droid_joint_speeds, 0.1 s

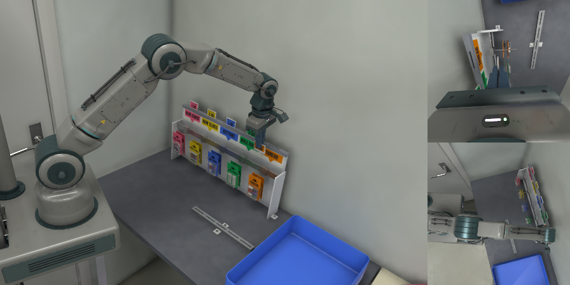R joints 5 41 3 74 1 57 69, 702 -25 304, 14 5 -99, -94 -30 -15, 3. Torso joints 608. Base. Camera -15 -847 906, 47 73 -50, 86 -50 8

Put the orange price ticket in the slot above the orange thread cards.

[-0.02, 0.35, 0.00, -0.81, 0.03, 0.32, 0.00, 1.00, 0.000, 0.000, 0.000, 0.00]
